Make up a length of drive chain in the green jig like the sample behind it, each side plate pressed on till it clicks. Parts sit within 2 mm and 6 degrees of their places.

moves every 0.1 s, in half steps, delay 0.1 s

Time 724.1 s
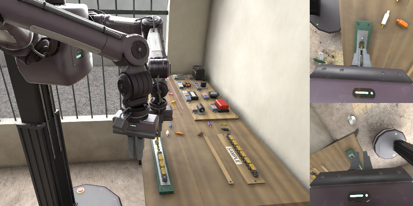C526 R487607376500600500403500523010e424504353 L504639450500600500599500511004e495539517

hold
hold
L499500504
L498500506
L498498506
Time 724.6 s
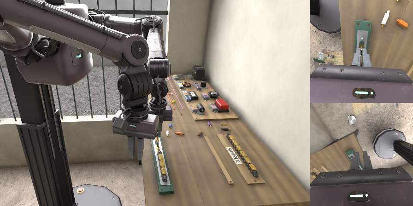C526 R487607376500600500403500523010e424504353 L504639451500600500599500511004e495539517

hold
hold
hold
L499510502494500500500
L500520500486500497500
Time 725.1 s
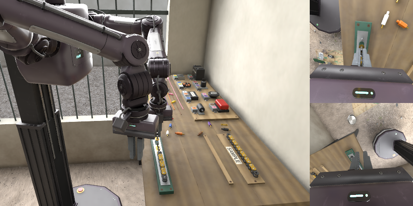C526 R487607376500600500403500523010e424504353 L504639451500600499599500511004e495539519

L497522501484500499500
L497516503484500499500
L498512506488500498500
L498508506
